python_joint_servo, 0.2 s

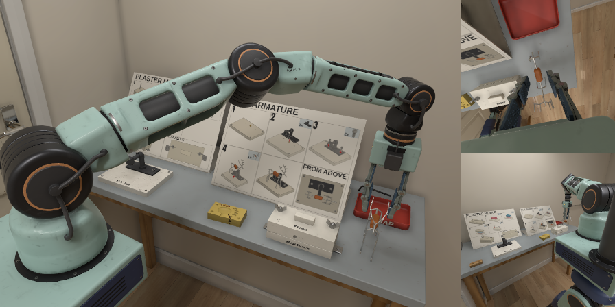R joints 24 71 -44 42 43 78 123, 567 -425 130, 0 0 -100, 7 -100 0, 46. Torso joints 417. Camera -207 -438 636, 77 43 -48, 50 -87 2
arm.servo_j([0.419, 1.247, -0.772, 0.737, 0.744, 1.353, 2.148])
arm.gripper.move(0.046)
torso.move(0.417)

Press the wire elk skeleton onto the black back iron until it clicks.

arm.servo_j([0.419, 1.252, -0.770, 0.738, 0.745, 1.347, 2.147])
